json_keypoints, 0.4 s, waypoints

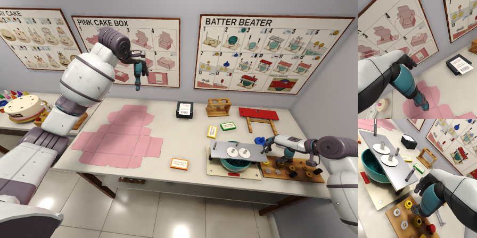R 515 -430 106, 0 0 -100, 86 51 0, 41, tips 21 28 153, 33 88 155, 9 89 154. L 743 286 347, 0 0 -100, -100 0 0, 119, tips 21 13 152, 30 -130 154, 6 -130 154. Base. Camera 107 10 748, 68 8 -73, 12 -99 0
{"right": {"points": [515.2, -429.7, 226.0, 489.4, -445.7, 106.0, 541.5, -414.6, 106.0], "thumb": [21.5, 27.7, 153.0], "index": [33.4, 88.4, 154.6], "middle": [9.0, 89.0, 154.2]}, "left": {"points": [742.8, 286.3, 467.1, 673.2, 286.3, 347.2, 812.2, 286.2, 347.1], "thumb": [21.4, 13.5, 151.9], "index": [29.9, -129.6, 153.6], "middle": [5.8, -130.1, 154.5]}, "base": [0.0, 0.0, 0.000]}

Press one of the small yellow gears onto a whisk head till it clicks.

{"right": {"points": [515.1, -429.4, 193.0, 489.4, -445.1, 73.1, 541.3, -414.7, 73.0], "thumb": [20.8, 27.3, 153.1], "index": [33.6, 88.3, 154.6], "middle": [9.0, 89.1, 154.1]}, "left": {"points": [742.8, 286.7, 467.9, 673.3, 286.7, 347.9, 812.3, 286.7, 347.9]}, "base": [-0.1, -0.3, 0.000]}
